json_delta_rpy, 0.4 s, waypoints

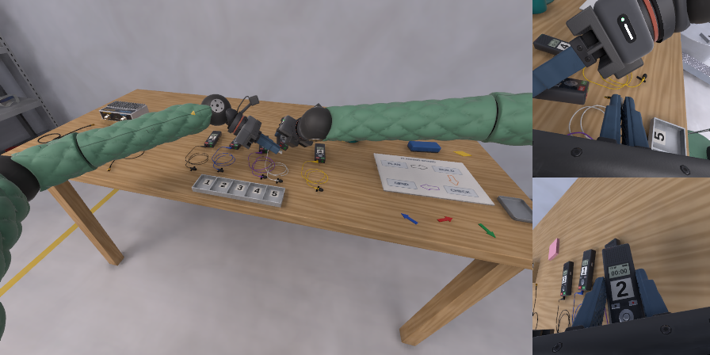R 845 3 89, 71 40 -58, 5 -85 -52, 37. L 748 26 101, -7 -84 -54, -100 4 7, 4. Camera 149 8 478, 77 6 -64, 8 -100 0

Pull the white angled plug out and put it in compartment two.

{"right": {"position": {"x": 22.7, "y": -2.0, "z": -22.5}, "rotation": {"roll": -14.6, "pitch": -0.2, "yaw": -6.3}, "grip": 0.01}, "left": {"position": {"x": -39.3, "y": 16.3, "z": -14.5}, "rotation": {"roll": 1.6, "pitch": -0.9, "yaw": -2.2}, "grip": 0.00}}
